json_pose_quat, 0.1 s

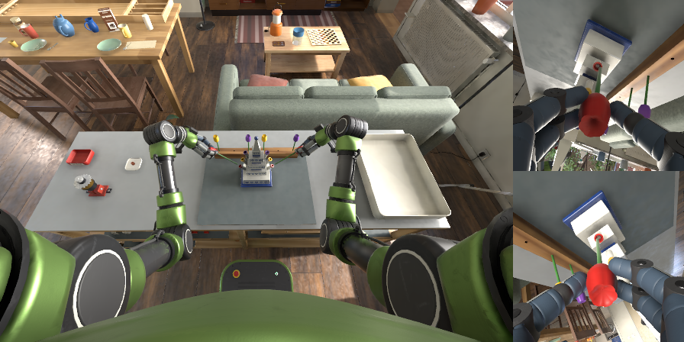R 591 -188 1055, -2 64 -77, -87 37 32, 17, tips 0 -17 145, 12 17 146, -12 18 147. L 586 185 1054, 1 -64 -77, 94 27 -22, 17, tips 0 17 145, 12 -18 147, -12 -18 147. Base. Head 0 60. Camera 100 0 1734, 49 0 -87, 0 -100 0
{"right": {"position": [0.591, -0.188, 1.055], "rotation": [0.166, -0.479, 0.809, 0.297], "gripper": 0.017, "thumb": [0.000, -0.017, 0.145], "index": [0.012, 0.017, 0.146], "middle": [-0.012, 0.018, 0.147]}, "left": {"position": [0.586, 0.185, 1.054], "rotation": [0.200, 0.535, 0.773, -0.278], "gripper": 0.017, "thumb": [0.000, 0.017, 0.145], "index": [0.012, -0.018, 0.147], "middle": [-0.012, -0.018, 0.147]}, "base": [0.000, 0.000, 0.000], "head": [-0.002, 1.052]}

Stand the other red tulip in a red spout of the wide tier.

{"right": {"position": [0.591, -0.184, 1.049], "rotation": [0.163, -0.474, 0.808, 0.309], "gripper": 0.003, "thumb": [0.000, -0.004, 0.140], "index": [0.012, 0.006, 0.143], "middle": [-0.012, 0.006, 0.143]}, "left": {"position": [0.587, 0.181, 1.048], "rotation": [0.191, 0.536, 0.768, -0.294], "gripper": 0.003, "thumb": [0.000, 0.004, 0.140], "index": [0.012, -0.006, 0.143], "middle": [-0.012, -0.006, 0.143]}}
